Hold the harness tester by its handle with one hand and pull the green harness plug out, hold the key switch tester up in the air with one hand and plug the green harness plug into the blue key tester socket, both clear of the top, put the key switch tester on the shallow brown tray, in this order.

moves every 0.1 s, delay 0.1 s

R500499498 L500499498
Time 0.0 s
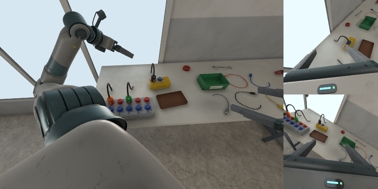C551 R596583315471554579587481545128e641587192 L472583399546568557577501436128e386598340

R500498498 L500497498
R500494498e500495500 L500493498e500494501
R500488499e500489500 L500487499e500488500
R500482499e500483500 L500482499e500482500
R500477499e500478501 L499477498e500477501
R500471498e501475502 L499471498e500473503
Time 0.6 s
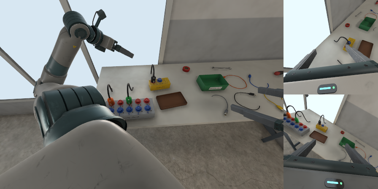C551 R596583315471554579587481545128e641587192 L472582399546568557577501436128e386598341

R500468498e501472502 L500468498e500470504
R500469498e501472502 L500469499e501470504
R500473499e500475501 L500473499e500473501
R500475499e500476500 L500474499e500475500
R500474499e500475500 L500474498e500474500
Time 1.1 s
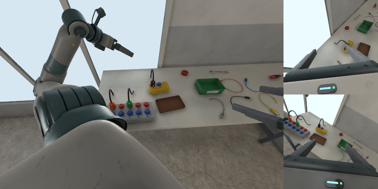C551 R596581315471554579587482545128e641586193 L472581399546568557577501436128e386597342

R499473498e500474500 L500472498e500473501
R500472498e500474500 L500472498e500473501
R500473498e500475500 L500473498e500474500
R500473498e500475500 L500473498e500474500
R500473498e500474500 L500473498e500473501
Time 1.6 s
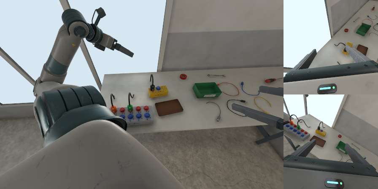C551 R596581315471554579587481545128e641586193 L472581399546568557577501436128e386597342

R499473499e500474501 L500472499e500473501
R500473499e500474500 L500472499e500473501
R500472499e500474501 L500471499e500472501
R500473498e500474500 L499473498e500473500
R500474498e500475500 L499473498e500474500
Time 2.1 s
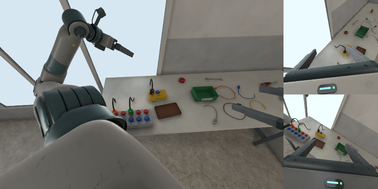C551 R596581316471554579587482545128e641586193 L472581399546568557577501436128e386597342

R499474498e500475500 L500474498e500474500
R500473498e500475500 L500473498e500473501
R500474498e500475500 L500473498e500474501
R500477498e499477499 L500476498e500476499
R500482498e499480498 L500481498e500480496
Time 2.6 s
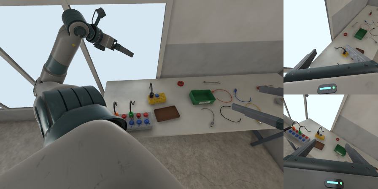C551 R596581315471554579587482545128e641586193 L472581399546568557577501436128e386597341

R499488498e499487499 L500488498e499487497
hold
hold
hold
R490506501500499500460 L493508497499498499460
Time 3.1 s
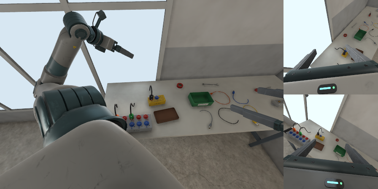C551 R596583315471554579587481545128e641587192 L472583399546568557577501436128e386598340

R479516504500498501460 L486519495498496499460
R465528508499497501460 L478534493497494498460
R457534510499497501463 L473542492496492497460
R452537512498497501500 L470548492495491497464
R451539512498496502500 L469549492495491497500e500536446
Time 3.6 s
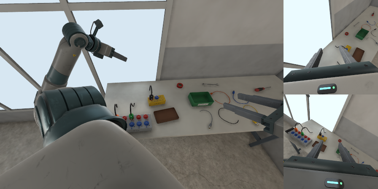C551 R586591318468555577586483548055e638593197 L465593397544569558581497441058e385608330

R451540512498496502500 L469549491495491498500
R452540511498496502500 L469549491495491498500
R451539511499497502500 L469548490495491497500
R451539511499497501500 L469549491495491497500
R451539512498496501500 L469549491495491497500
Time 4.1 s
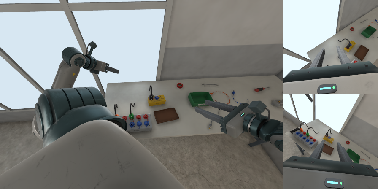C551 R565609324462556574584487553055e629608209 L452615394540571558588489453052e386623306

R451539512498496501500 L470549489495491497500
R451539512498496502500 L472549485495491497500
R451540511499496502500e469527519 L475549481495491497500
R451539511499496502500 L478547474495491498500
R452539511499496501500 L482546468495490498500
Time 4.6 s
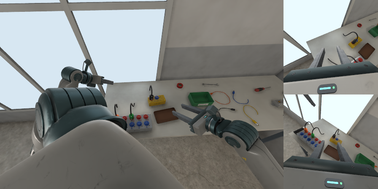C551 R544627330457557570581490558055e616622218 L440637390536574557592481466052e392633283

R452539511498497501500 L486543463495490498500
R451540511498497501500 L489542459495491497500
R451540512498497502500 L491540457494491497500
R451539512498496502500 L491540457495491497500
R452539512499496502500 L492540457495491497500
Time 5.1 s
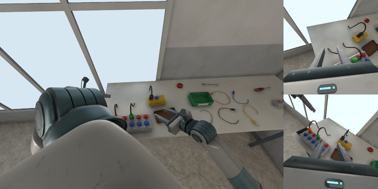C551 R522645337452558566578494563055e601632226 L433657374531577556595476481052e402637259

R452539511499496501500 L492540457495491497500
R452539511499497501500 L492540456495492497500
R451539511498497501500 L492540456495492497500
R452539512498496501500e464508518 L491540456495492497500
R453538512498496502500e466505518 L492539458495491498500e522488461
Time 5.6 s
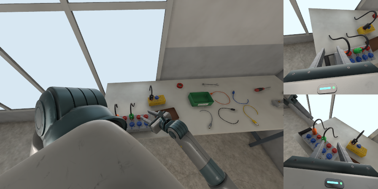C551 R501663343447558561574497567055e584640233 L430675356527580554595470496052e415637237

R460532509e471504515 L493533464495492498500e508483467
R469525506499498501500e476504511 L495525472496494499500e497482476
R483514503 L496514482498497499500e493487486
Le496493493
hold
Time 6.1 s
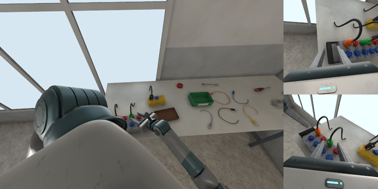C551 R485677347443559558571500570055e572642239 L427689342524583551594468508052e419631223

hold
hold
R500499499
hold
L500498499
R500498498
